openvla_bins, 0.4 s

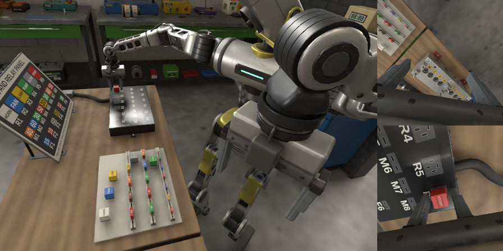R -395 -206 1157, -7 78 62, -96 11 -25, 42. L 102 93 326, -8 78 62, 75 45 -48, 110. Base. Camera 634, 8 -78 -62

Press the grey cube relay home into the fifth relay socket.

128 124 125 128 128 128 97 128 128 128 128 128 128 255 128 128 128
